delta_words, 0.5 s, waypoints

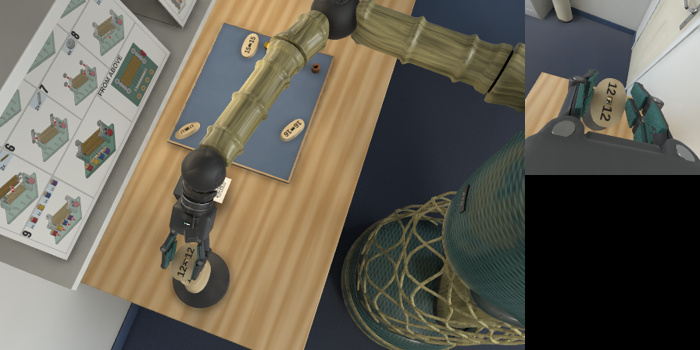R -171 1035 156, -24 71 -66, -94 -1 34, 57. Base. Camera 1369, 0 95 32, 100 0 0

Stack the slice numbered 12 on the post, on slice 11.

R left 3 down 47 close 8 B500500500
